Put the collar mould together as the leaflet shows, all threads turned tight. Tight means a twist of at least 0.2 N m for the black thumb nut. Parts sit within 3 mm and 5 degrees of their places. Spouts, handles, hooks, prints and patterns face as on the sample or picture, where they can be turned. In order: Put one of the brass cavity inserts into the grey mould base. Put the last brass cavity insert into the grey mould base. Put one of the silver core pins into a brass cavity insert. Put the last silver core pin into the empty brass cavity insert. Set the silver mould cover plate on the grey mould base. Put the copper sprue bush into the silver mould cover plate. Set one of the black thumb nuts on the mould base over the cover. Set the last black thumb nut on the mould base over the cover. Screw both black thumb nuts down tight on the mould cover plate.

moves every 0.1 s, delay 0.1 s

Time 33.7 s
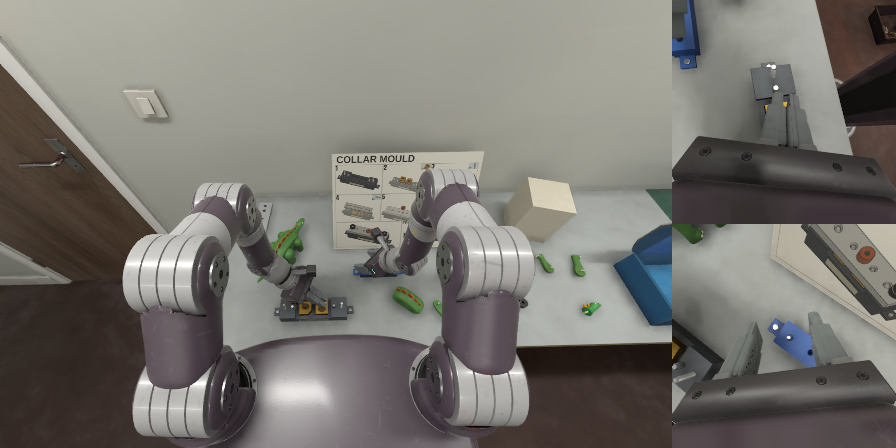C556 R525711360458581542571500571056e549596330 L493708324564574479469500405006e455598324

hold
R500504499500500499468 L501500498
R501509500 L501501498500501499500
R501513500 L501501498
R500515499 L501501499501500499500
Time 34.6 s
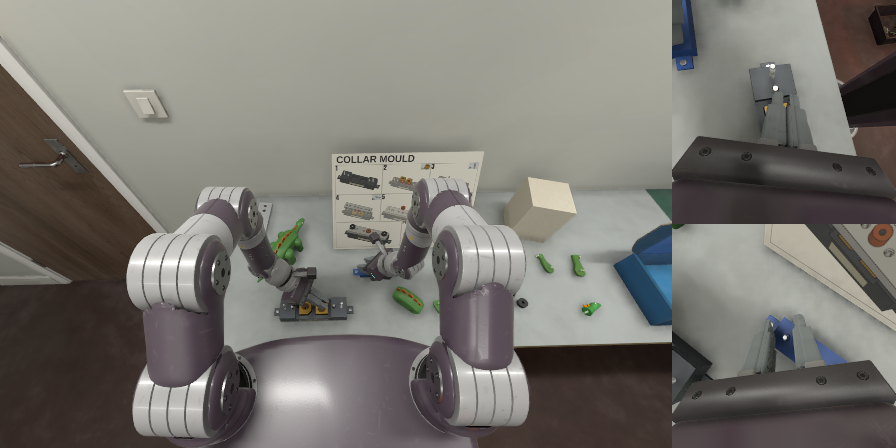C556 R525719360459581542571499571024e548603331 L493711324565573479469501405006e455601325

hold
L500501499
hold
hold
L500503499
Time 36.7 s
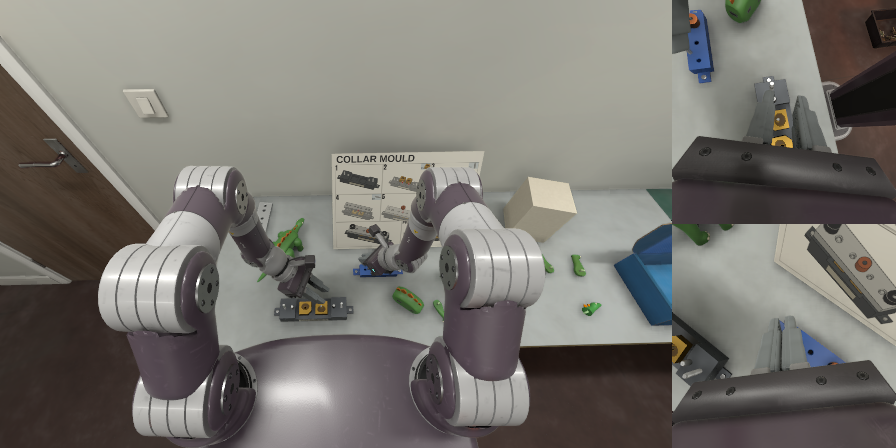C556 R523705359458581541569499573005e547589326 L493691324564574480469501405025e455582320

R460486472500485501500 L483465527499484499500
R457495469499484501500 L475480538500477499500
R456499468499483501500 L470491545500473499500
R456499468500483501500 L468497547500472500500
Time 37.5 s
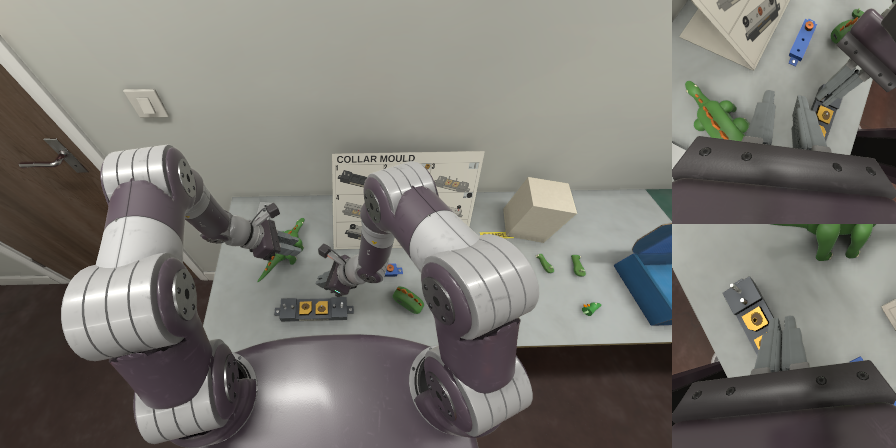C555 R488698335445581518531500595005e523582317 L473676355565572523533500406025e441571315

R473518479500489501500 L466500546501470500500
R485524487500494501500 L465499546501470500500
R494521493500497501500 L465499546501470500500
R499513497 L465499545501470501500
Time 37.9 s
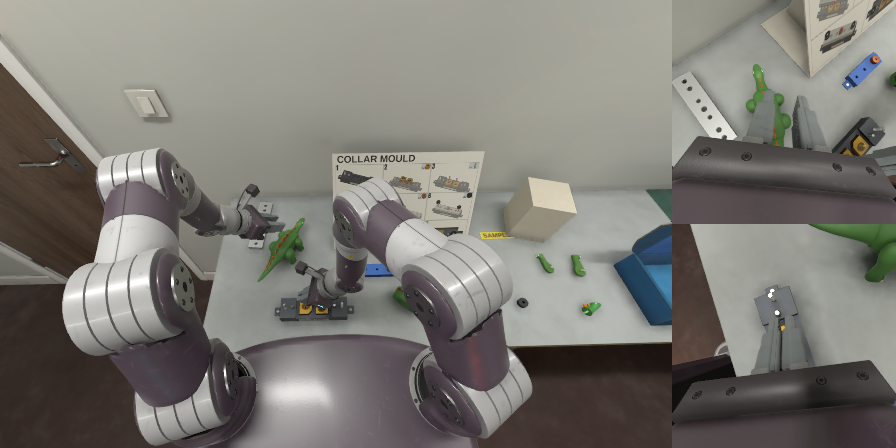C555 R476705327442581509515500599005e514589315 L458676376550572548570500428025e438573317

R501506498 L464499544501470501500
L464500544501471501500
L465506541501472501500
L469513537501474501500
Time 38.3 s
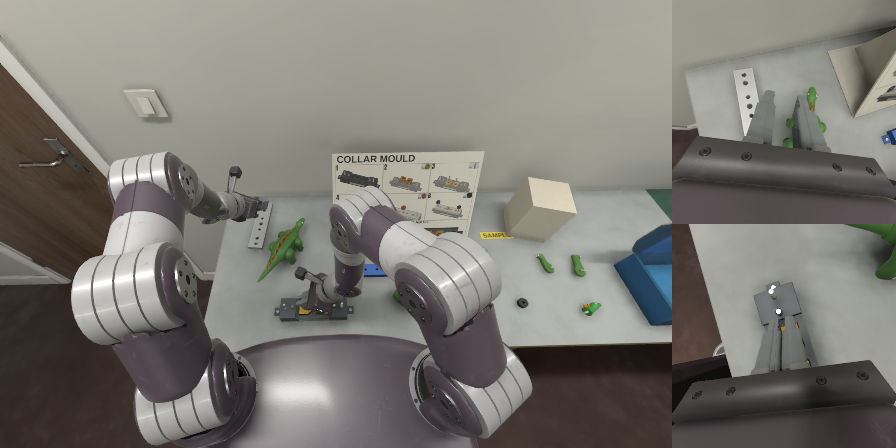C555 R475709326442581508514500599005e513593315 L443676396526571565593500464025e438578320

L477525527501481500500
L487536515501488501500
L493541506
L498542501
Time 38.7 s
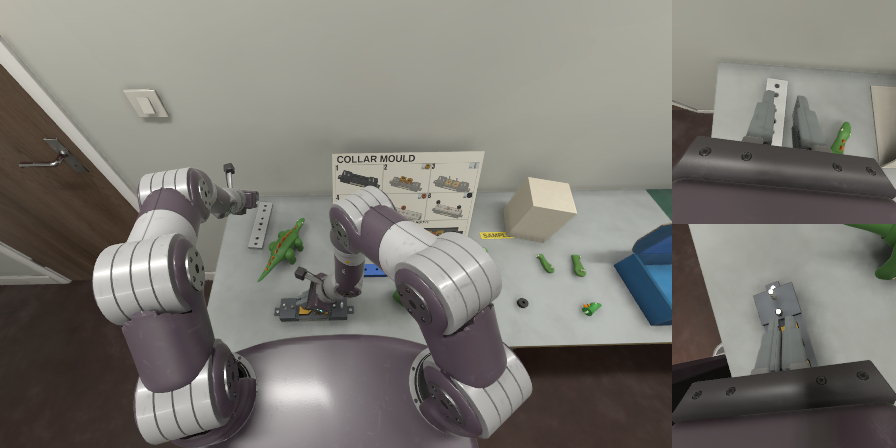C556 R475709326442581508514500599005e513593315 L432687408507571570600500491025e439592324

L500540499500499500500
L501535498
L501526498
L502516498
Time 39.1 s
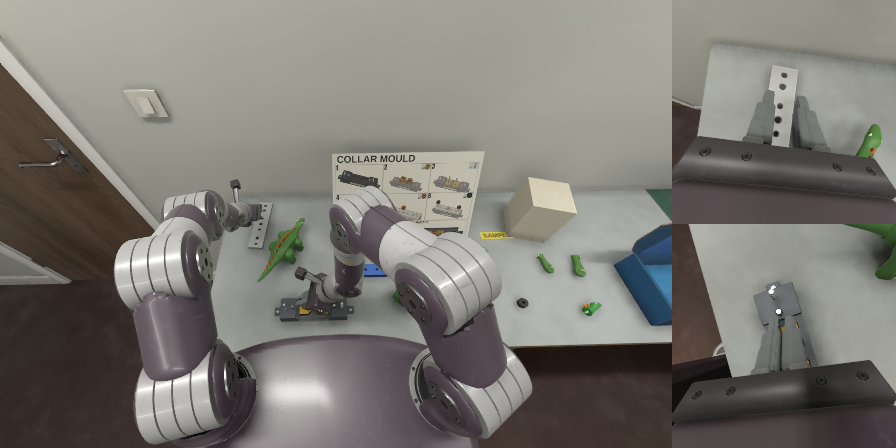C556 R475709326442581508514500599005e513593315 L432704409505571570600499493025e438608326

L502506499
hold
hold
hold
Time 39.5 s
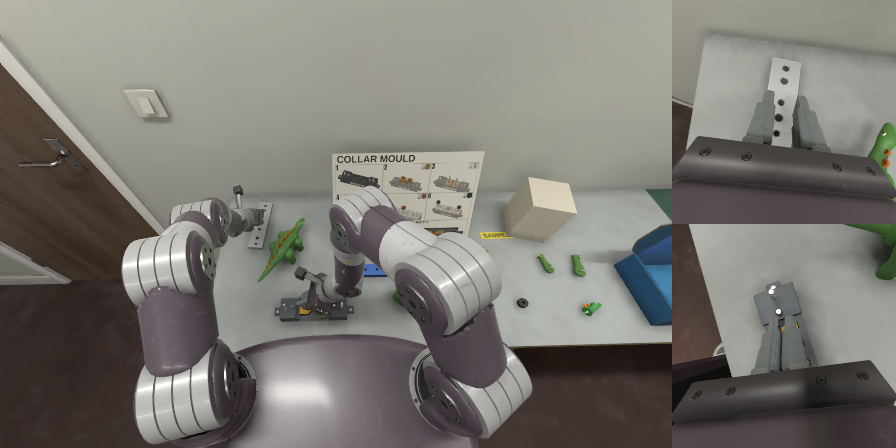C556 R475709326442581508514500599005e513593315 L432709408505571570600500493025e438613326

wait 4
R501501499 L502505499500500500540
R501504499 L502512499500500500540
R501506499 L502520500500500501534
R501508499 L501524501
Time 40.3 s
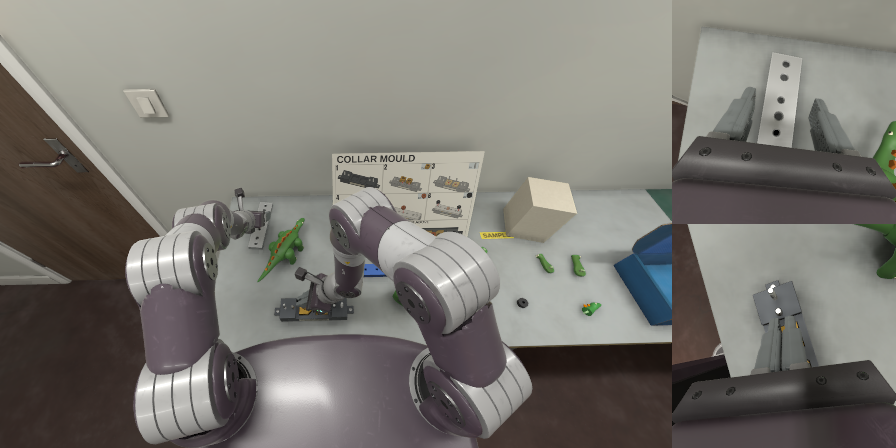C555 R475710326442581508514500599005e512594316 L432712409505571570600500493067e439615327

R501509499 L501524499
R501507499 L501519499
R501504499501500500500 L501513499
L501508499
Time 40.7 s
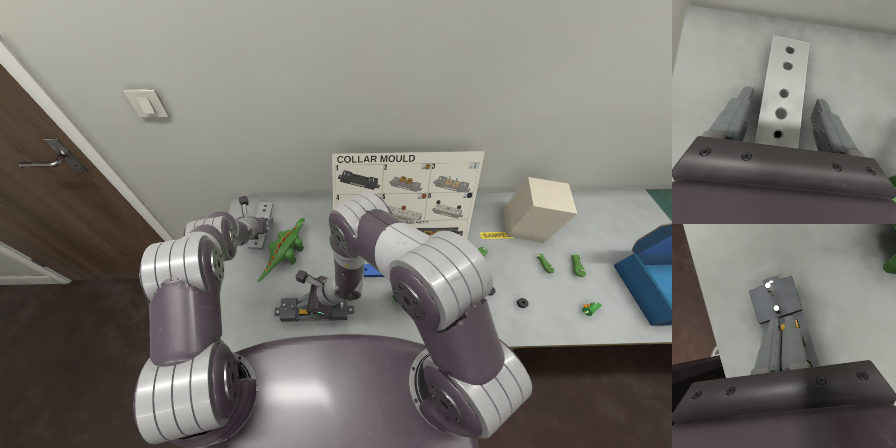C556 R475714326442581508514500599005e512598316 L433722409505571570600500493070e439626326

L500503499
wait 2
L501498499
R501500499
R501503499
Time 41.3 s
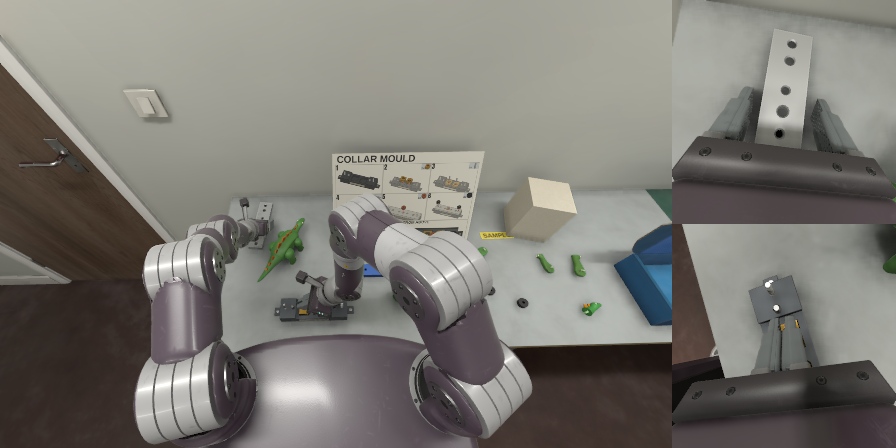C556 R475714326442581509514500599005e512598316 L432724409505571570600500493070e439628326

R501507499
R501508499
R501507499
R501503499
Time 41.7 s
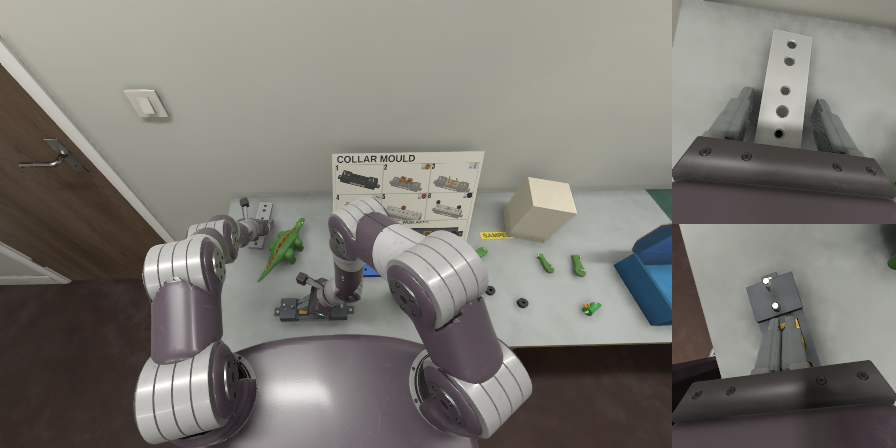C556 R475717326441581509514500599005e512601316 L432724409505571570600500493070e439628326

R501502499
hold
hold
R501502499500500500519 L501499500500500500460
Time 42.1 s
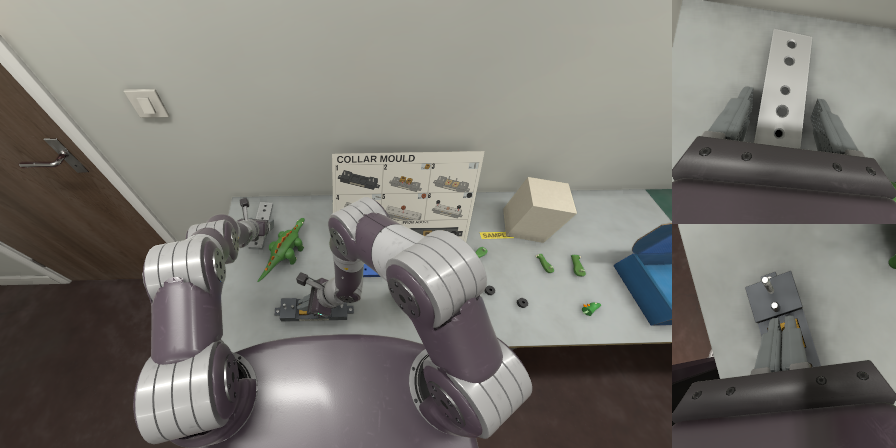C555 R475717326441580509514500599005e512601317 L432724409505571570600500493070e439629327

R501500499 L500499501500500500460
R501491499 L500499500500500500460
R501479502 L500499500500500500490
R503462500 L501499500500500500490
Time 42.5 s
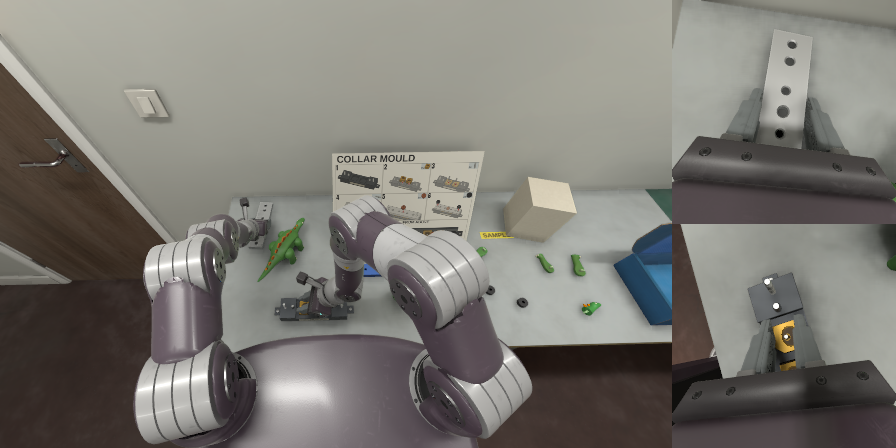C555 R475714326441580509514500599024e512600317 L432724409505571570600500493050e439629327

R507452499500502500500 L501497499500500500490
R519454501500505500500 L501488499
R533464504500509501500 L501476499
R546479504500512501500 L502461499
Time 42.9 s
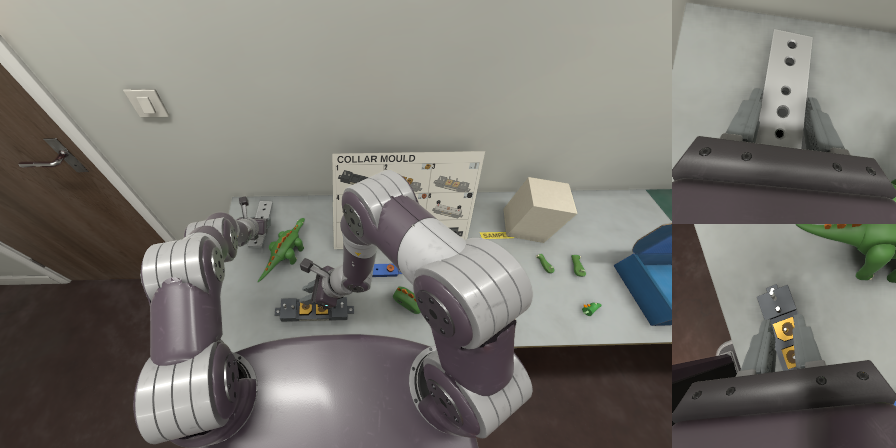C556 R481696326442580512520499598024e518582313 L432721409505571570600500493050e439627326

R554491504500513501500 L502449499
R555497505500514501500 L501443500
R555499506500514501500e545501512 L500443500e500471498
R556500506500514501500 L501444500
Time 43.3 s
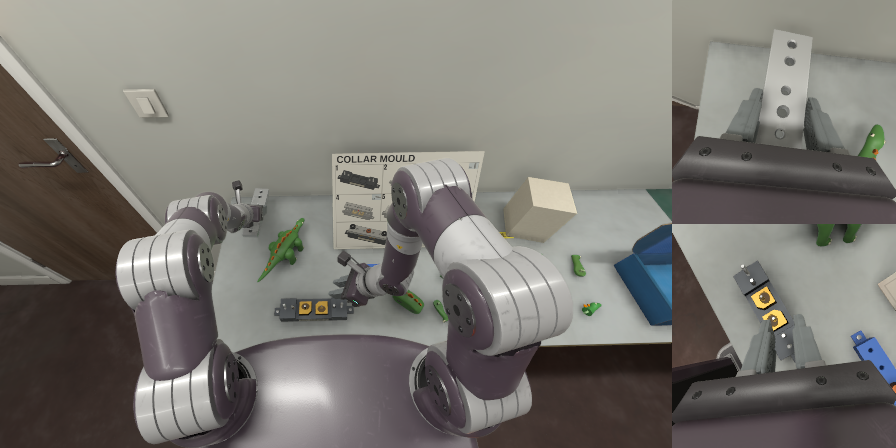C556 R503692329444579524539500592024e534577314 L432701409505571570600500493050e439608326

R556500506501515500500 L503445497501502500500
R556500505501515500500 L512450487501509500500
R555499505500515500500 L521457478500516500500
R555500506500514500500 L531474468500522499500
